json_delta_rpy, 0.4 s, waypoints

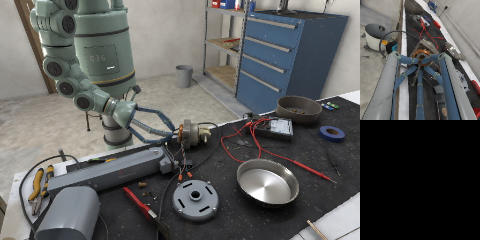R 513 163 41, 40 80 -44, 79 -55 -28, 22, tips 0 -18 190, 15 -5 190, 10 14 189, -10 14 190, -15 -5 190. Camera 1082 -11 466, -79 29 -53, 36 93 -2

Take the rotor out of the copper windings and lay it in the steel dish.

{"arm": {"position": {"x": 2.1, "y": 4.6, "z": 0.0}, "rotation": {"roll": 0.0, "pitch": -0.1, "yaw": -0.1}, "grip": 0.14, "thumb": {"thumb_x": 0.0, "thumb_y": 0.5, "thumb_z": 1.0}, "index": {"index_x": 1.3, "index_y": -0.4, "index_z": 1.9}, "middle": {"middle_x": 0.8, "middle_y": 0.7, "middle_z": 1.9}, "ring": {"ring_x": -0.4, "ring_y": 0.8, "ring_z": 1.8}, "little": {"little_x": -1.6, "little_y": -0.4, "little_z": 1.9}}}
